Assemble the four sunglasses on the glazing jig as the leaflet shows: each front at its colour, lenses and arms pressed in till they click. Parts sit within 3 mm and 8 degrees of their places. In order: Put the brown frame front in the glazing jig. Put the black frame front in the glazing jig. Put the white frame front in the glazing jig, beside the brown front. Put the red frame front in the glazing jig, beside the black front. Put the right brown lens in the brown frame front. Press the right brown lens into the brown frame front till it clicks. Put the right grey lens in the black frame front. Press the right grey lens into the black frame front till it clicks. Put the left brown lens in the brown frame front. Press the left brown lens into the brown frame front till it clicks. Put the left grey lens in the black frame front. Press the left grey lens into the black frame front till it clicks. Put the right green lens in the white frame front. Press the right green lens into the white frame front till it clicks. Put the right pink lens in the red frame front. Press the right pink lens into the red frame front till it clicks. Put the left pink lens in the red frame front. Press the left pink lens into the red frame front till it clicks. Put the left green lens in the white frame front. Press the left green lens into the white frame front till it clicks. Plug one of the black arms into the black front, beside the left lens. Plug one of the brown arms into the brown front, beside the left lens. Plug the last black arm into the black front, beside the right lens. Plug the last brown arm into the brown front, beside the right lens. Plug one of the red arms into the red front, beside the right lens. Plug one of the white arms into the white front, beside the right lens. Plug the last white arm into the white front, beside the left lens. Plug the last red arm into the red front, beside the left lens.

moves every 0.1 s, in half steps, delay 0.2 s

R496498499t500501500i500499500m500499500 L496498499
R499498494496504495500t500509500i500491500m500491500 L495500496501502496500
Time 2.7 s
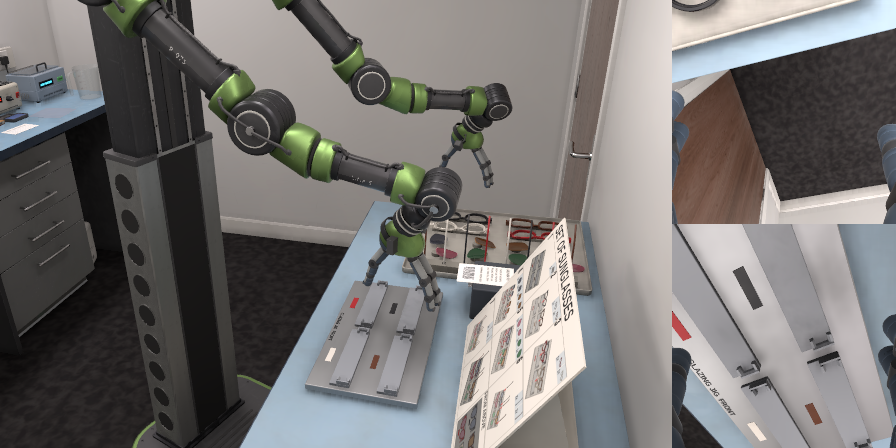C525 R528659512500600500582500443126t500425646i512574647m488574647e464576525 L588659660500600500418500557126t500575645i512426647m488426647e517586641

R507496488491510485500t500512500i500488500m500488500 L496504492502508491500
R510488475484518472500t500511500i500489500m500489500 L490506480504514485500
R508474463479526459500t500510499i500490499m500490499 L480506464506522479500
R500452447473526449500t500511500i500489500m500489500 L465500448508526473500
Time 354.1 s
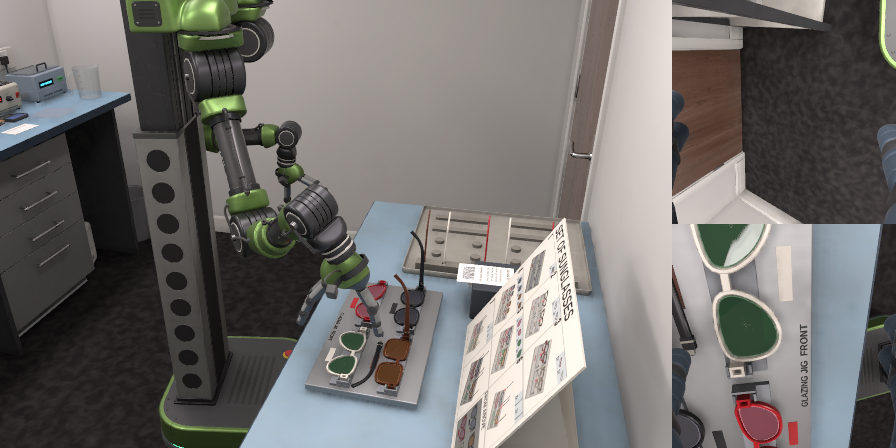C525 R499667496491600502403491524126t500425645i512575647m488574647e451653566 L474701709550585480419553525126t500575645i512426647m488426647e375643726

R500520503500500497500
hold
R499506502
R499502502500500500500
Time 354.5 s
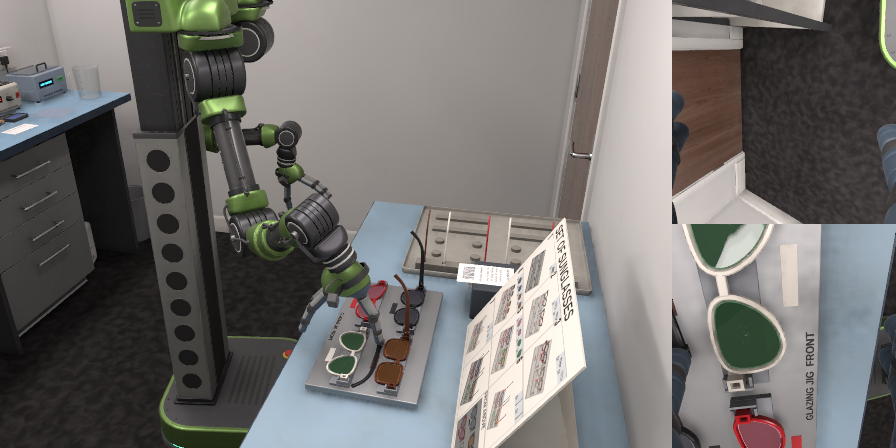C525 R499671496492600502403492524126t500425645i512575647m488574647e451654567 L474701709550585480419553525126t500575645i512426647m488426647e375643726

hold
hold
R496500492
R493500482
R490500474
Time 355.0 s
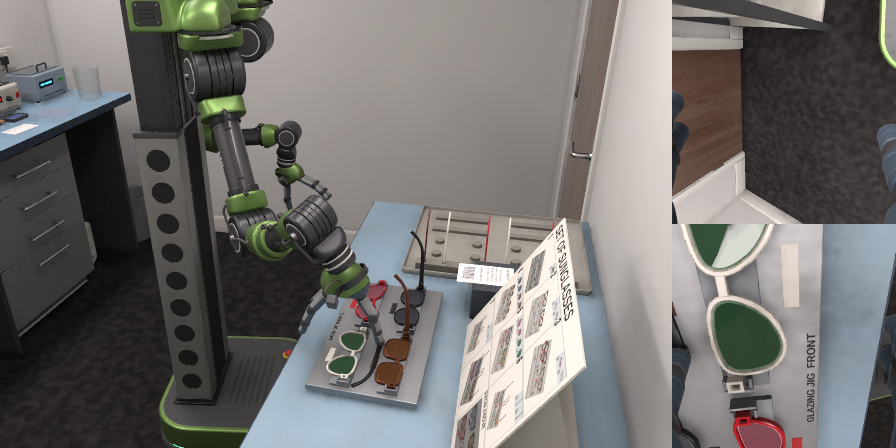C525 R499671496493600502403493524126t500425645i512575647m488574647e450654567 L474701709550584480419553525126t500575645i512426647m488426647e375643726

R489500469
R487500467
R487500467t500501501
R489500469
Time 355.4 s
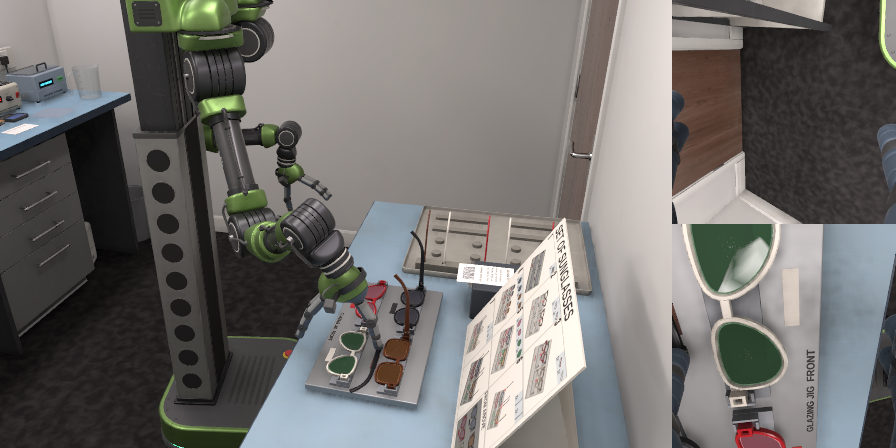C525 R498671492493600502403492524126t500424645i512575647m488574647e450652564 L474701709550585480419553525126t500575645i512426647m488426647e375643726

R489500469
R489500469
R489500469t500502501
R490500467
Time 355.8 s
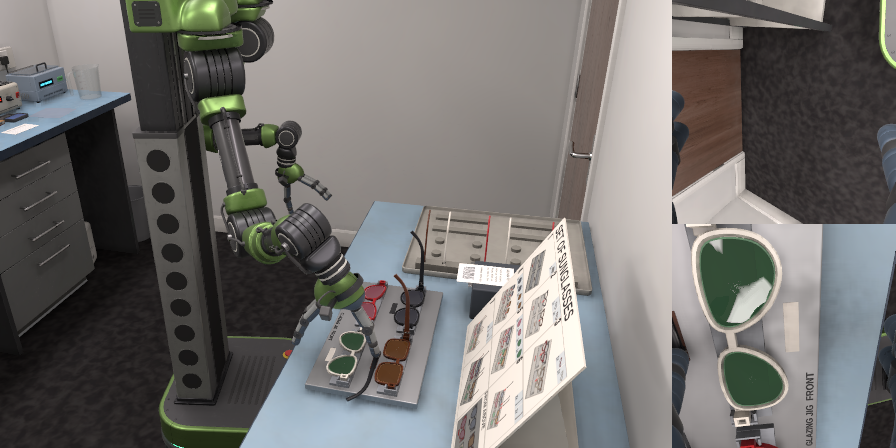C525 R496671486493600502403493524126t500424645i512575647m488574647e450650561 L474701709550584480419553525126t500575645i512426647m488426647e375643726

R489500469
R489500469t500502501
R487500467
R490500467
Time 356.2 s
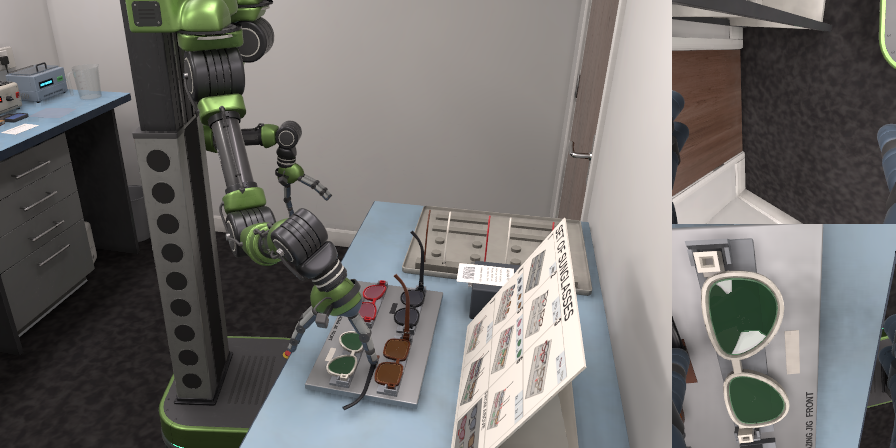C525 R494671481493600502403493524126t500424646i512575647m488574647e450648557 L474701709550584480419553525126t500575645i512426647m488426647e375643726

R490500467t500503501
R489500469
R489502469
R488500470
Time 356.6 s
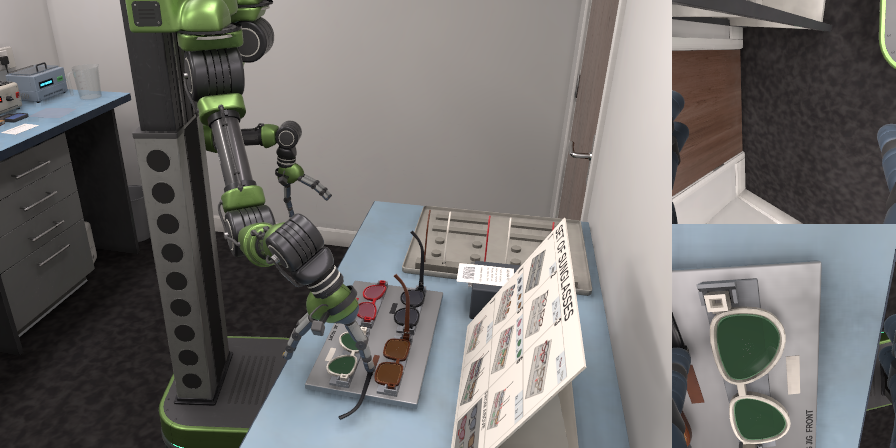C525 R493671476493600502403493524126t500425646i512575647m488574647e450645553 L474701709550584480419553525126t500575645i512426647m488426647e375643726

R489500471
R491502475t500501500
R493500480
R495500486
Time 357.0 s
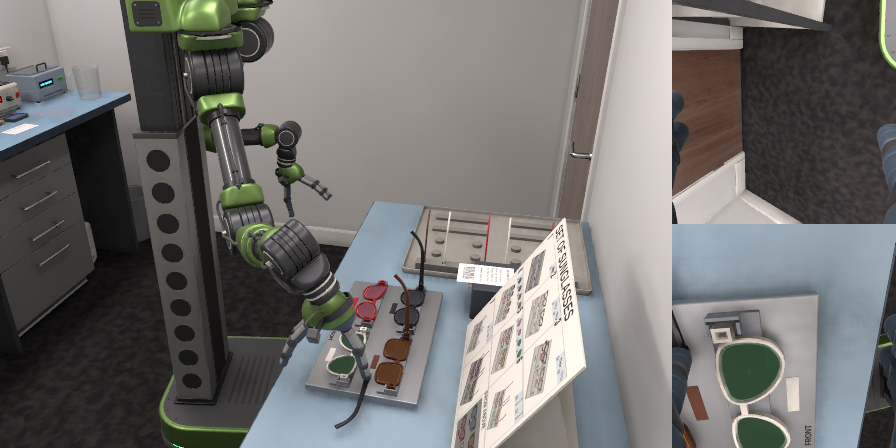C525 R491671471493600502403493524126t500426646i512575647m488574647e450643550 L474701709550584480419553525126t500575645i512426647m488426647e375643726

hold
hold
hold
hold
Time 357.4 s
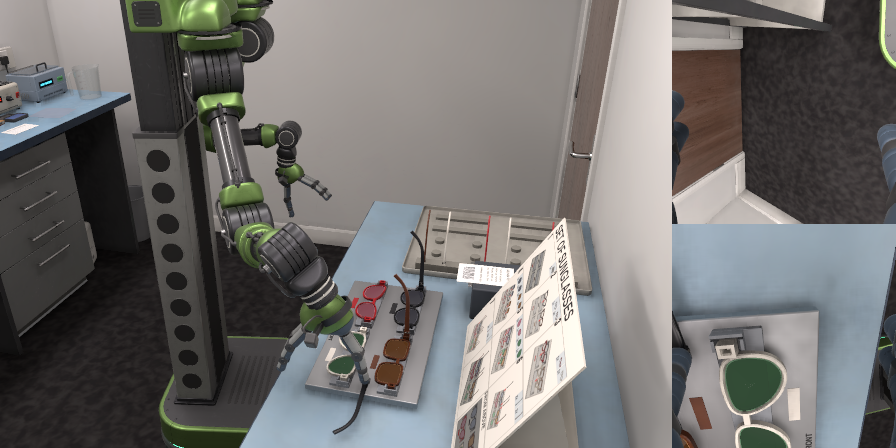C525 R491671469493600502403493524126t500425645i512575647m488574647e450642549 L474701709550585480419553525126t500575645i512426647m488426647e375643726

hold
R499498502t500500501
R499496502
R499494502
R499492502t500501500
R499492502
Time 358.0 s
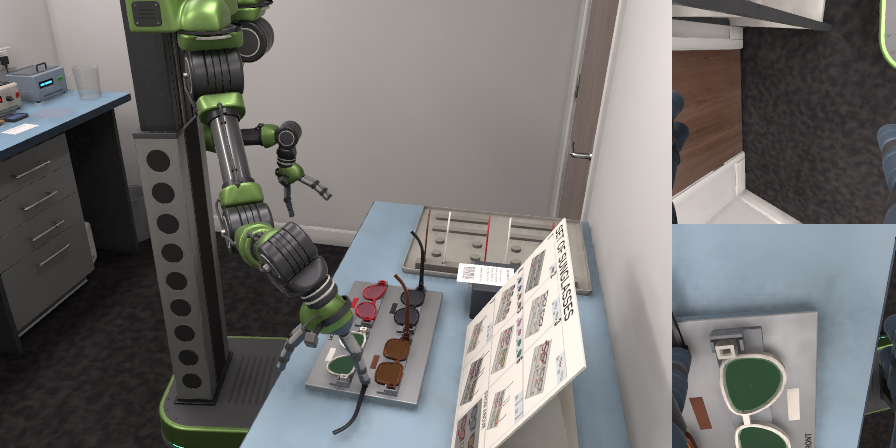C525 R491671469493600502403492524126t500425646i512575647m488574647e450642549 L474701709550584480419553525126t500575645i512426647m488426647e375643726

R499490502t500500499
R500490503
R500490503
R499486502
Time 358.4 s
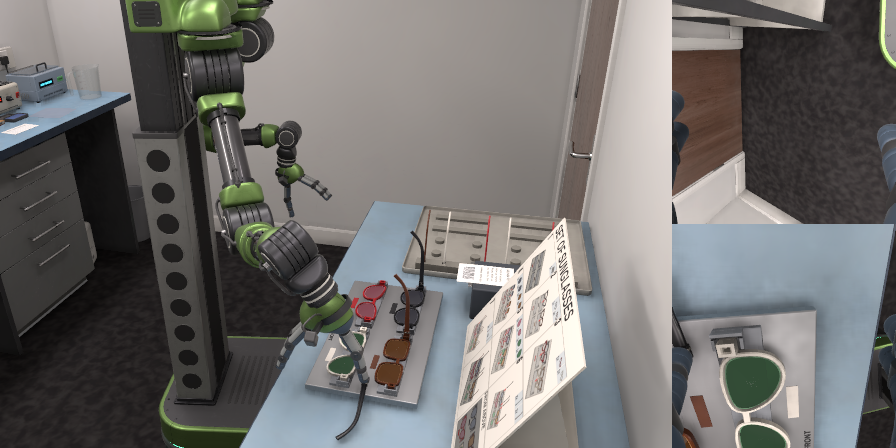C525 R491670469492600502403492524126t500426646i512575647m488574647e450641548 L474701708550585480419553526126t500575645i512426647m488426647e375643726

R499480502
R499470502
R499466502
R499472502
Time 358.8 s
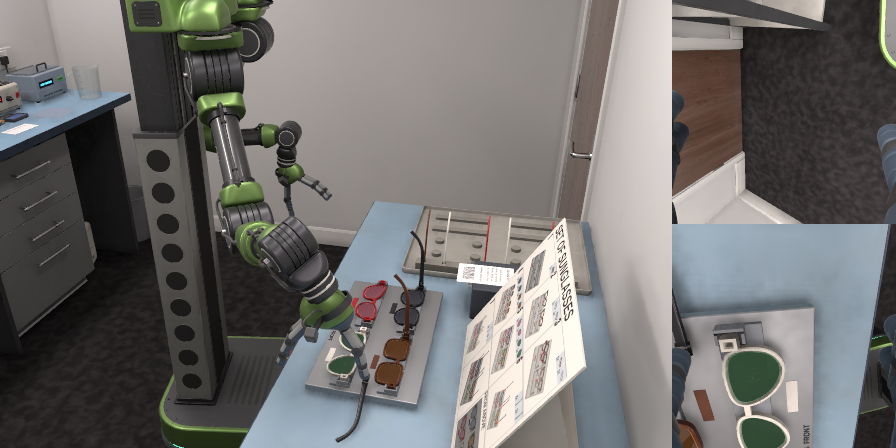C525 R491667469492600502403492524126t500425645i512575647m488574647e451641548 L474701708550585480419553525126t500575645i512426647m488426647e375643726

hold
hold
hold
hold
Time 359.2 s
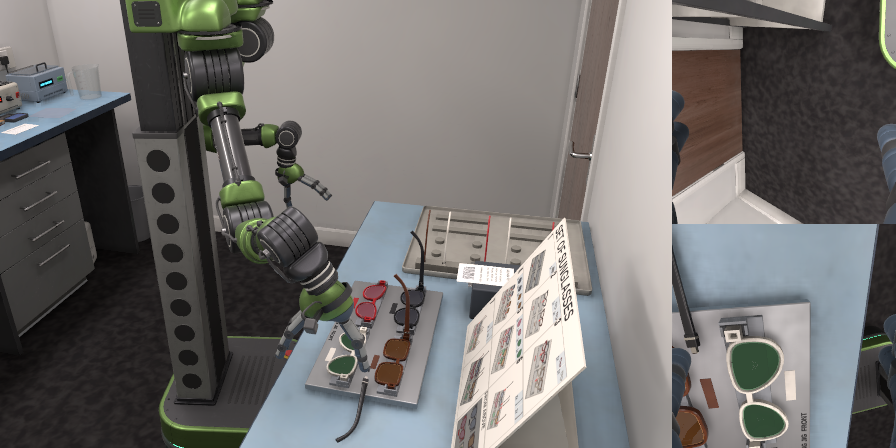C525 R491664469492600502403492524126t500425645i512575647m488574647e451640547 L474701709550585480419553525126t500575645i512426647m488426647e375643726

Rt500505500i500495500m500496500
Rt500513500i500487500m500488500
R500498500500500497500i500489499m500488500
R501498498501500496500t500511500i500491499m500489500
R502498497t500512500i500490500m500489500
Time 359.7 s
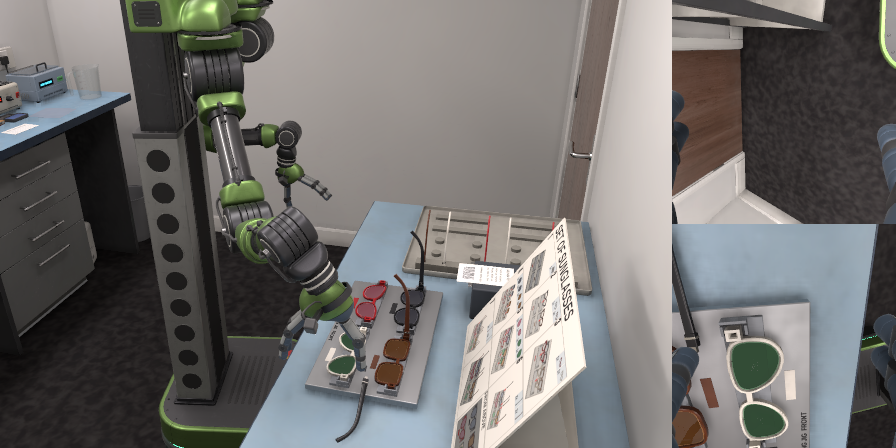C525 R491664469492600502403492524110t500436646i512563647m488563647e451640547 L474701709550585480419553525126t500575645i512426647m488426647e375643726

R502498497502500494500t500512500i500489500m500489500
R504498495502500494500t500512500i500489500m500489500
R505496494500500493500t500511500i500489500m500489500
R506496492502500491500t500512500i500489500m500489500
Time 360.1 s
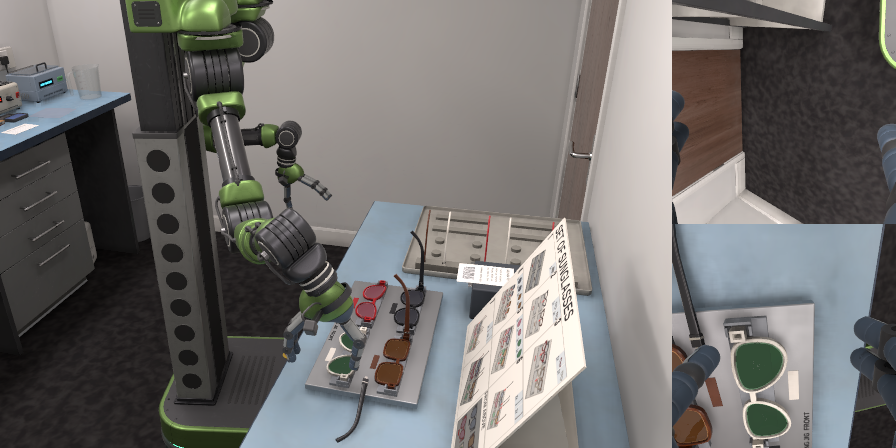C525 R491664468495600503403495524085t500450646i512551647m488551647e450639546 L474701708550585480419553525126t500575645i512426647m488426647e375643726

R505498491502500491500t500512500i500489500m500489500
R506498489503500490500t500512500i500488500m500489500
R507500488503500490500t500512500i500488500m500488500
R509498485503500490500t500512500i500488500m500488500
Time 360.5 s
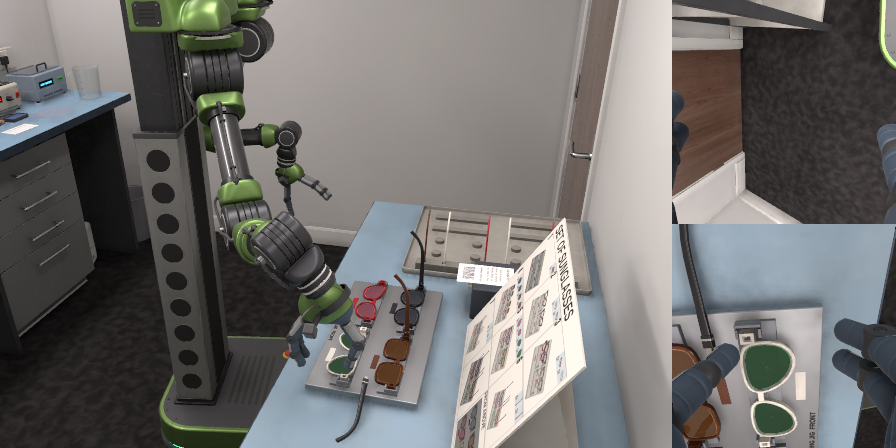C525 R493664466500600505403499524058t500464646i512539647m488538647e450638545 L474701709550585480419553525126t500575645i512426647m488426647e375643726

R509500485503500490500t500512500i500488500m500487500
R511498483503500487500t500513500i500487500m500487500
R513500483503502487500t500506500i500487500m500487500
R515500481503502487500t500506500i500494500m500494500
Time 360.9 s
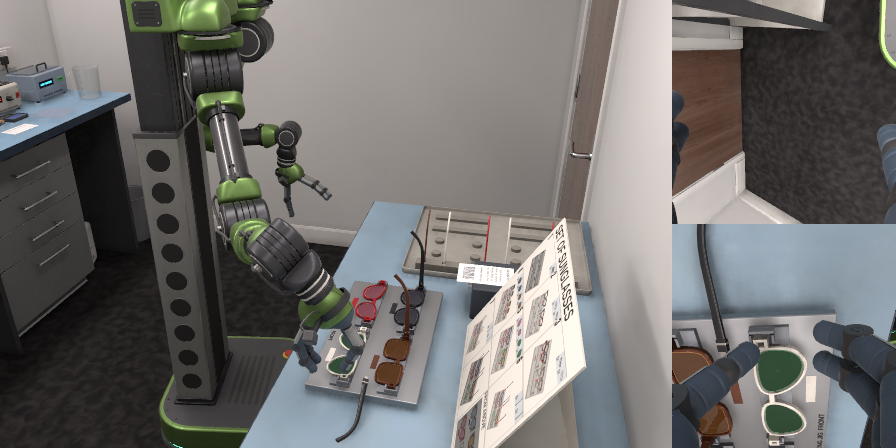C525 R495664464506600506403504524028t500478646i512524647m488523647e449636543 L474701708550585480419553525126t500575645i512426647m488426647e375643726

R515500481504500485500i500494500m500495500
R514500478504500485500t500508497i500495498m500495498
R513500480504500485500t500501500i500497500m500498500
R513502480504500485500i500499500m500499500
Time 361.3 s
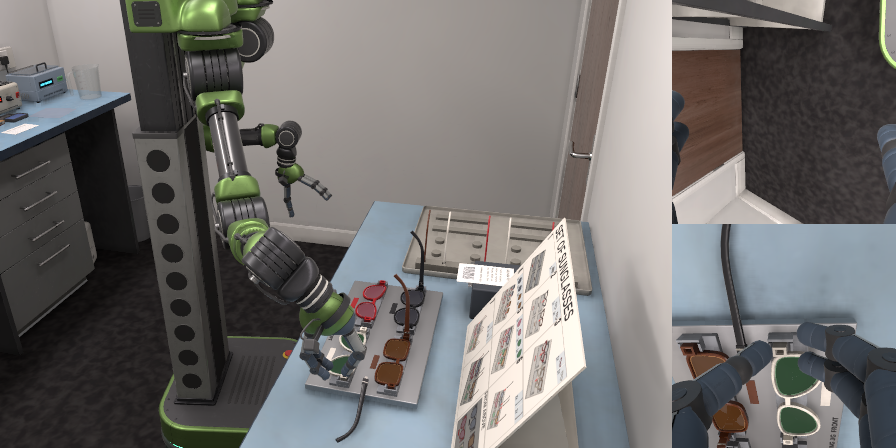C525 R497665460513599509404511524013t500485645i512516647m488515647e449633540 L474701708550585480419553525126t500575645i512426647m488426647e375643726

R513502480504500485500
R513502483503502487500
R513502483503502487500
R512502484501500488500
